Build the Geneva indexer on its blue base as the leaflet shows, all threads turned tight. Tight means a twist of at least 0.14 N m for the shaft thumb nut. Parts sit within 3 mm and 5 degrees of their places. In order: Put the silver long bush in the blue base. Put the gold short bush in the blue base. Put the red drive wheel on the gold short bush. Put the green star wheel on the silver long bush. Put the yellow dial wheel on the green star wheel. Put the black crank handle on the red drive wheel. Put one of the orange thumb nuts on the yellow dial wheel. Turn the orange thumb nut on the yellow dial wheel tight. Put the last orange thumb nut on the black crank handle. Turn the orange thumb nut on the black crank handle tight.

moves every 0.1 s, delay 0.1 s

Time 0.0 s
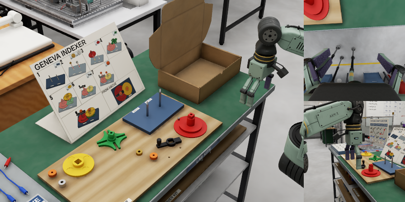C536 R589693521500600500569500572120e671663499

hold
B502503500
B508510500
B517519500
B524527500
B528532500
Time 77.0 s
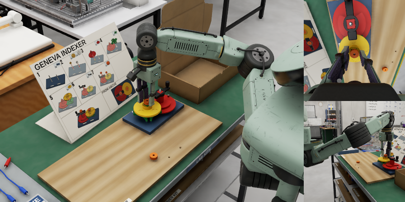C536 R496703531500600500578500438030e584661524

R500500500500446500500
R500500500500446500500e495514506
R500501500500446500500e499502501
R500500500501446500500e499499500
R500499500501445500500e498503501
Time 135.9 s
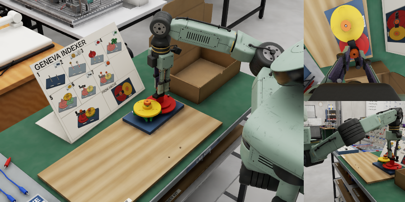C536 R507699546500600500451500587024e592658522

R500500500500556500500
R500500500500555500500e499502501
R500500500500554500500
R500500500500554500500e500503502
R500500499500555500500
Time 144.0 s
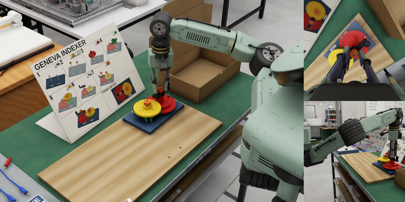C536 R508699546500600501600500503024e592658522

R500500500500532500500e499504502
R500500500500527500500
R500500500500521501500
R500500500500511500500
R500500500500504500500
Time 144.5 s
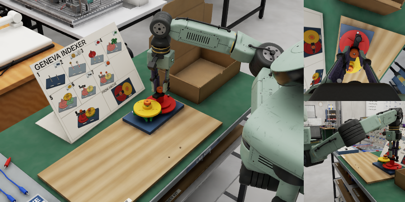C536 R508699546500600500589500455024e592659522

hold
hold
R500500500500501500510
R500500500500501500506
hold
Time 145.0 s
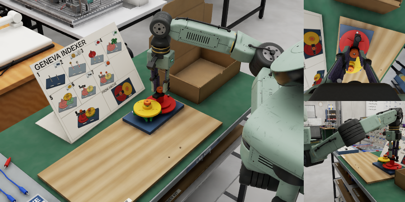C536 R508699546500600500588500453028e592658522

hold
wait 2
R500494500
R500486500500500500540
R500475499
R502468497
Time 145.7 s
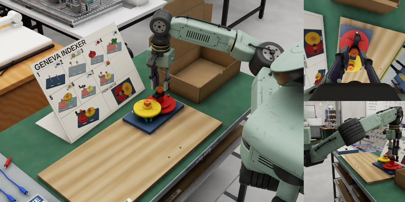C536 R508696546500600500588500453031e592657521

R508470487
R515476477e515485488
R520483471e522487487
R522488468
R522492467e522505496
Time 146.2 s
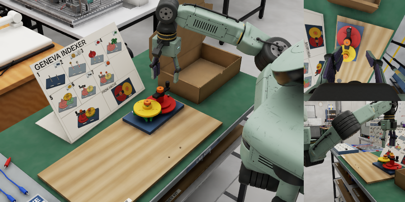C536 R513682537500600500588500453070e596650516

R520493470e517509500
R515494478e512506499
R510495485e506506501
R505498493e501506503
hold
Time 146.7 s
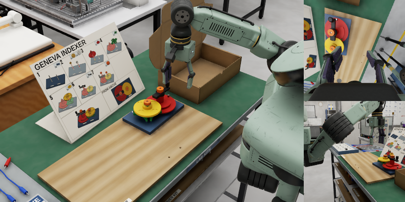C536 R522678523500600501588501453070e605653515

R500501500
hold
hold
hold
hold
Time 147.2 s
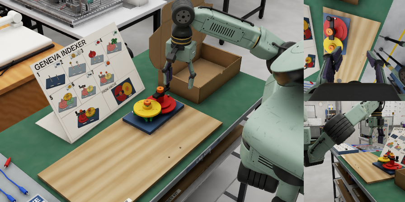C536 R523678523500600500588500453070e605654515

hold
hold
hold
hold
hold
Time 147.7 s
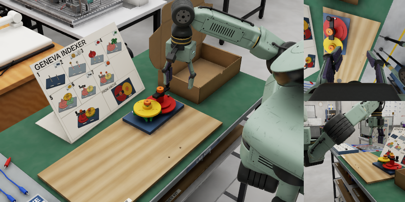C536 R523678523500600500588500453070e605654515

done
